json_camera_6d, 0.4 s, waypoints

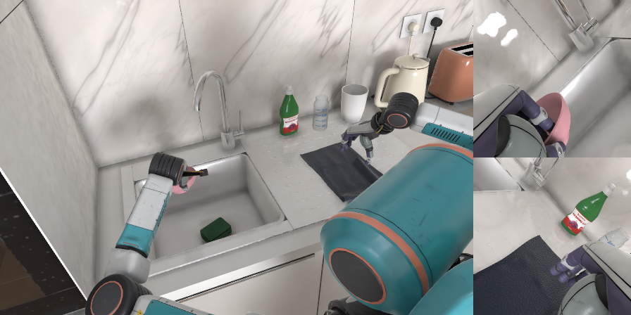R 369 -11 1041, 8 80 60, -54 -47 70, 80, tips 15 0 122, 21 95 121, 4 95 123, -13 95 119, -28 94 102. L -160 87 1025, 7 70 71, 16 69 -70, 0, tips 16 -41 121, 21 -60 122, 5 -52 122, -12 -52 119, -27 -55 107. Camera 1653, -9 -79 -60
{"right": {"position": [0.369, -0.011, 1.041], "rotation": [-0.835, 0.384, -0.395, -0.545, -0.467, 0.697], "gripper": 0.080, "thumb": [0.015, 0.000, 0.122], "index": [0.021, 0.095, 0.121], "middle": [0.004, 0.095, 0.123], "ring": [-0.013, 0.095, 0.119], "little": [-0.028, 0.094, 0.102]}, "left": {"position": [-0.160, 0.087, 1.025], "rotation": [0.985, -0.158, 0.065, 0.158, 0.694, -0.702], "gripper": 0.000, "thumb": [0.016, -0.041, 0.121], "index": [0.021, -0.060, 0.122], "middle": [0.005, -0.052, 0.122], "ring": [-0.012, -0.052, 0.119], "little": [-0.027, -0.055, 0.107]}}

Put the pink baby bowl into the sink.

{"right": {"position": [0.370, -0.011, 1.041], "rotation": [-0.835, 0.384, -0.395, -0.545, -0.467, 0.697], "gripper": 0.080, "thumb": [0.015, 0.000, 0.121], "index": [0.021, 0.096, 0.121], "middle": [0.004, 0.095, 0.122], "ring": [-0.013, 0.096, 0.119], "little": [-0.028, 0.094, 0.102]}, "left": {"position": [-0.193, 0.193, 1.111], "rotation": [0.985, -0.158, 0.064, 0.154, 0.670, -0.726], "gripper": 0.000, "thumb": [0.014, -0.062, 0.111], "index": [0.020, -0.046, 0.118], "middle": [0.004, -0.045, 0.118], "ring": [-0.011, -0.050, 0.118], "little": [-0.027, -0.053, 0.107]}}
